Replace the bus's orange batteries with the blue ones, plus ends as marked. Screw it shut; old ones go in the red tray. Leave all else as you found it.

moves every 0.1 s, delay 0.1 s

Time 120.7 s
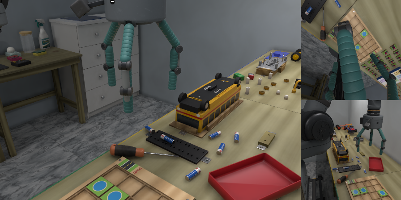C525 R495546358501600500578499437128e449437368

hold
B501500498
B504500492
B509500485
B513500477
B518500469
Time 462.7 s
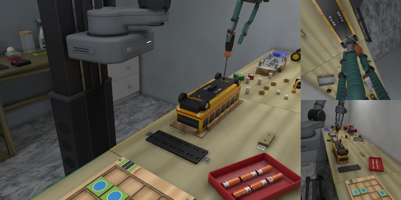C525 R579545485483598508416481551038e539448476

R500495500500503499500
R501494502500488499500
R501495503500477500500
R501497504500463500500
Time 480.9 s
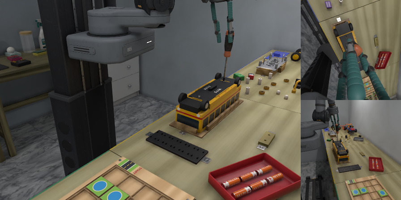C525 R573545487519598497595480475038e515439468

R501502504500523500500
R502502505500538500500
R503502506501550500500
R504502505501555499500
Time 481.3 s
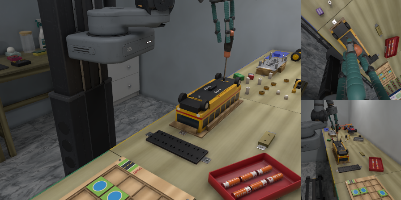C525 R573545488517598488577480439038e517440474

R505502504501553499500
R505502503501544499500
R504502502501532499500
R502502501502517498500
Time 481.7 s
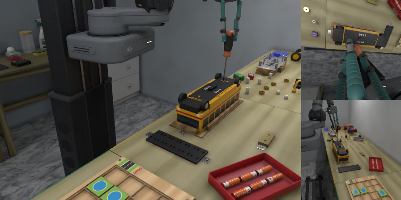C525 R576545490504598479515479403038e527443484

R501502500502506498500
hold
hold
hold
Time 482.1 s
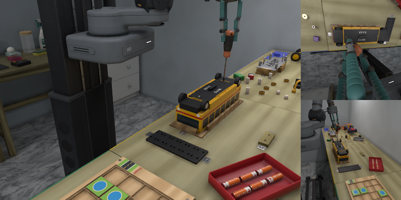C525 R575545489504598480509479403038e527443484

R503502501501510499500
R504502501501521499500
R505502501501533499500
R506502501501542499500
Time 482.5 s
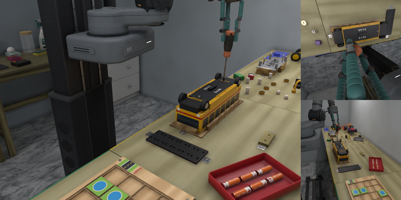C525 R576545489498598479482479404038e531445486

R506502499501546499500
R506502498501545498500
R504502499501537498500
R503502499500527498500
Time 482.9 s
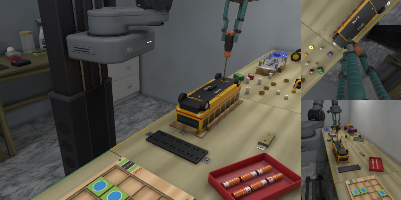C525 R578545489487598484433479429038e537447486

R502502500500515498500
hold
R502502501501501499500
hold
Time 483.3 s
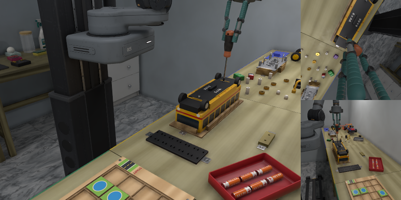C525 R579545488484598486421479443038e539449485

hold
hold
R502502499501509498500
R502502498501520498500
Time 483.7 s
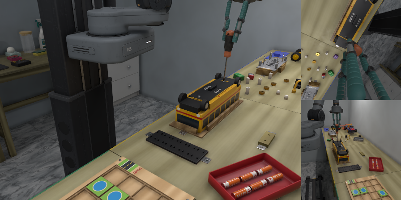C525 R579545488484598486420479444038e539449485

R503502497501531499500
R504502497501539499500
R503502496500543499500
R502502496500542498500
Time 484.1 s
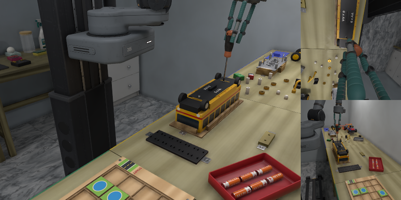C525 R580545487479598496402479495038e542450481

R501502497500535498500
R501502498500525499500
R501502499500514499500
hold
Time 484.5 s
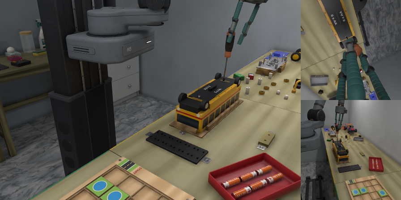C525 R579545485480598504407480531038e541449478

hold
hold
R502502501501498499500
R502501501501496499500
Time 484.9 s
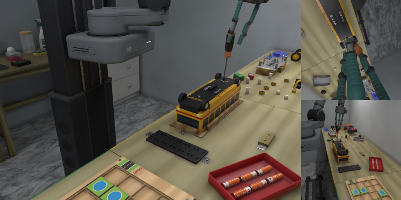C525 R579545485480598504407480531038e541449478

R502499501501495499500
R501496502500495499500
R501494502500487499500
R501494503501476499500
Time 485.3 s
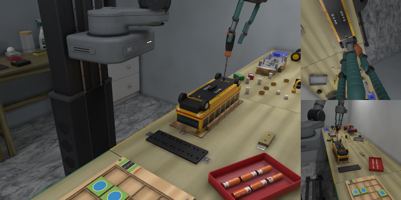C525 R580544486480598502405480524038e541449479

R499497504501463500500
R499499506500452500500
R497500506500447500500e491497516
R496500506500445500500
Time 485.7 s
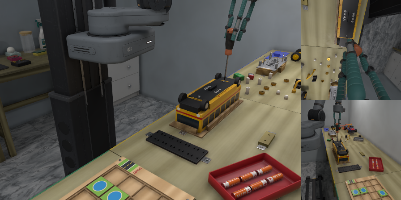C525 R580543488483598491408481466038e540449482

R495499504500446500500
R494499503500446501500
R494500501501446501500
R494500501501446501500
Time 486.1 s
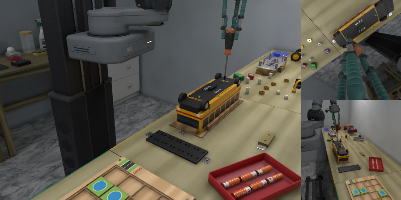C525 R577543490495598481462480410038e533445486

R494499500500446501500
R494499498500446501500
R494500496501446501500
R494500495501446501500
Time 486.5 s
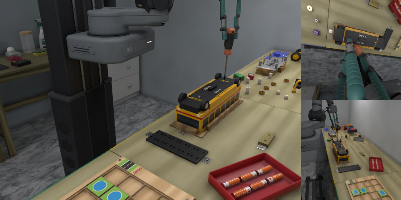C525 R575543489512598484548480415038e520441480

R495500495501446501500
R497500495500448501500
R498500495500458500500
R499500496500469500500
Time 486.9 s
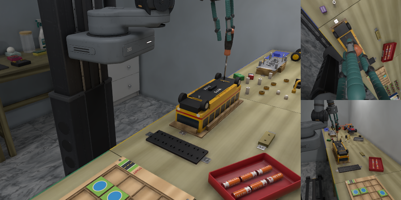C525 R573543487520598495591480464038e515439472

R500502498500483500500
R500504500
R500505501
R500504501500502500500
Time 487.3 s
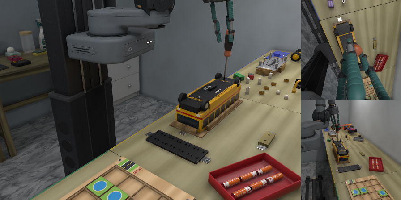C525 R573544486520598499597480484038e513439467

R501503502500510500500
R501503503501521500500
R502503504500535500500
R503502506500544500500
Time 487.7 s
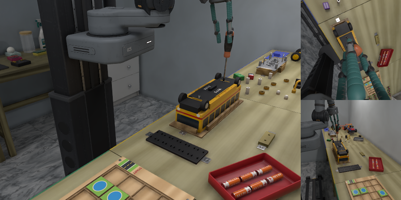C525 R573545487519598494591480463038e515439470

R503502505501540499500
R502502503501530499500
R501502501502518499500
hold
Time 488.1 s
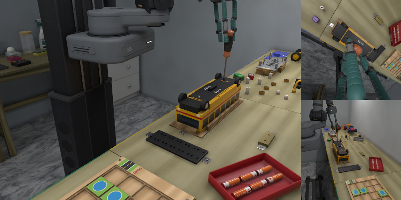C525 R574545489514598485563479425038e519440479

hold
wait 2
R501501501501500500500
R501501500501499500500
R500500500501497500500
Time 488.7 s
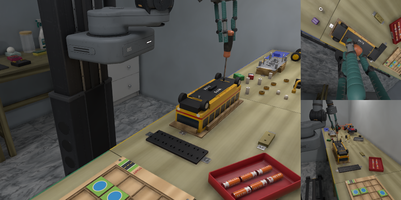C525 R574545489514598485561480424038e520440479

R500499500501496499500
R500496500501496499500
R500493500501497500500
R498490498501497500500
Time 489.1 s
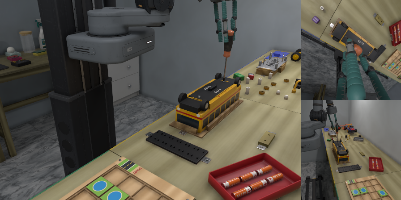C525 R574544489515598486565480427038e519440478

R494488492500496500500
R488487484500493500500
R479487472500490501500
R472489463500488501500
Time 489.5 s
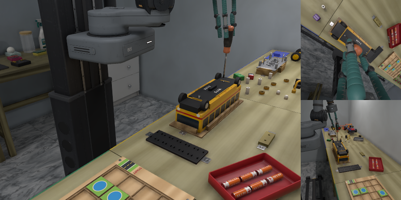C525 R571540485516598488570480431038e513439473

R468493457500487501500
R467496457500487501500
R471499464500489501500e467503468
R476500470500491501500e478502463
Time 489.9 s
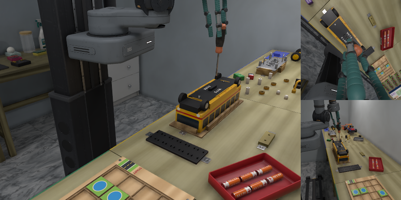C525 R557536466519598492583480447038e491439455

R480502473500492501500e485500460
R480503474500492501500e485500463
R480504476500492500500e483500470
R481506478500492500500e483500477
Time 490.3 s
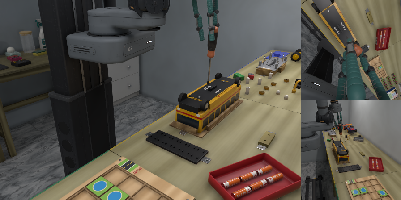C525 R548537455519598494589480458038e483439439

R485506483500493500500e486500485
R490505488500495500500e490500491
R495503494500497500500
R498502498
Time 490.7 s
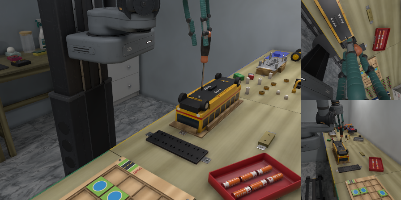C525 R542539448520598496592480467038e479439434

hold
hold
hold
hold
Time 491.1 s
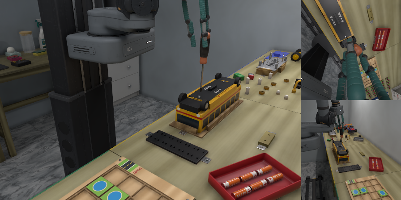C525 R542540448520598496592480467038e479439434

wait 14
R498502500
R497504500499500500500
R498506500
R499506500e505498498
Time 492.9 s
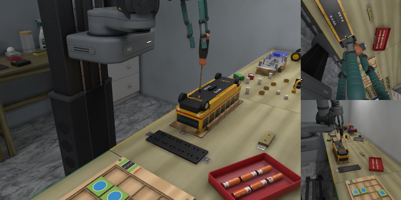C525 R541541448520598495592480467038e479439435

R500505500e506498497
R500504499
R500505500
R500505500500502500500
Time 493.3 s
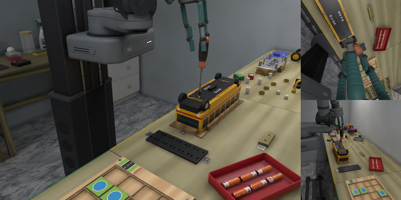C525 R541543448520598495592480467038e481439434

R500503501500512500500e509499500
R501502502500525500500
R502502503500540500500
R504502504499552501500
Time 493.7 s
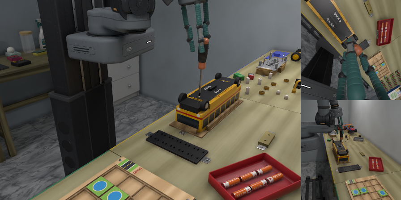C525 R541544449517598490576480438038e486438436

R506502504499558501500e532501516
R506502502500559500500
R505502499500559498500
R505502499500559498500
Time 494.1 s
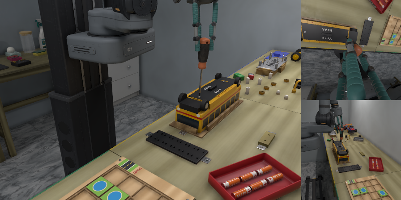C525 R544544450502598481502481402038e499439442

R506502499499559500500
R506502498499559500500
R505502496499559499500
R504502495499559499500
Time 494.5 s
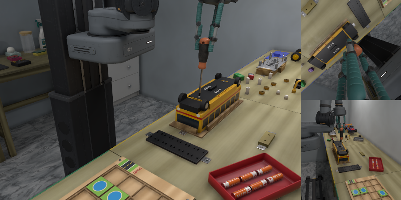C525 R546544450487598484434480427038e508441445

R503502494499559499500
R502502494499559499500
R500502493499559499500
R499502493499559499500
